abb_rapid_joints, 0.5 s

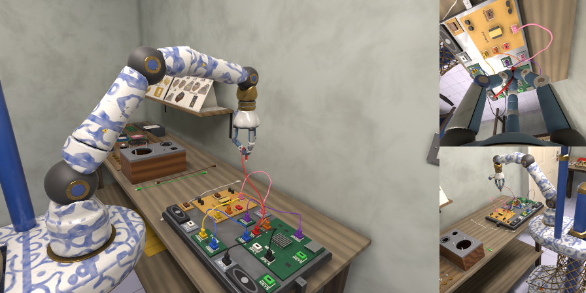R joints -5 32 -11 71 4 76 44, 599 -30 285, 3 -4 -100, 65 -76 5, 2, tips 0 -9 147, 9 5 148, -6 4 146. Torso joints 564. Base. Camera 17 -637 588, 57 75 -33, 80 -60 2
MoveAbsJ [-4.6,32.1,-10.9,70.9,3.6,75.6,43.7], vmax, fine, tool0;
g_MoveTo 1.8;
Set_thumb [0.0,-9.1,146.9];
Set_index [9.1,5.3,147.8];
Set_middle [-6.1,3.7,145.8];
Set_torso [563.6];
Set_base [0.0,0.0,0.0];

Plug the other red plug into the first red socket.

MoveAbsJ [-4.7,35.1,-8.7,79.8,5.8,65.1,40.9], vmax, fine, tool0;
g_MoveTo 0.0;
Set_thumb [0.0,-7.5,146.3];
Set_index [7.5,4.4,146.8];
Set_middle [-4.9,3.0,145.7];
Set_base [-0.1,0.0,0.0];
